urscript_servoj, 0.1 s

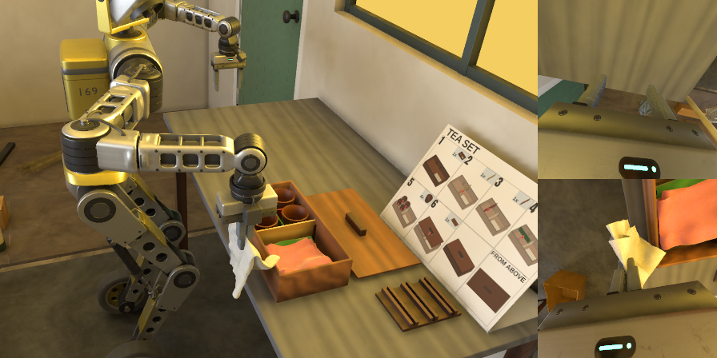R joints 86 119 -86 106 -88 90 -106, 197 -577 139, 0 0 -100, 100 4 0, 3. L joints 96 66 -99 115 90 -85 -39, 394 282 117, 0 0 -100, -100 -4 0, 70. Torso joints 364. Base. Camera -58 -1337 803, 31 79 -53, 94 -32 7
servoj([1.4931, 2.0833, -1.4995, 1.8471, -1.5301, 1.5674, -1.8488]) # right
rq_move(249) # right
servoj([1.6694, 1.1492, -1.7279, 2.0076, 1.5750, -1.4915, -0.6742]) # left
rq_move(93) # left
set_torso([0.364])
set_base([0.000, 0.000, 0.0000])

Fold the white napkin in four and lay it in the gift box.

servoj([1.4857, 2.0615, -1.5266, 1.8569, -1.5388, 1.5319, -1.8196]) # right
rq_move(254) # right
set_base([0.000, 0.000, 0.0001])
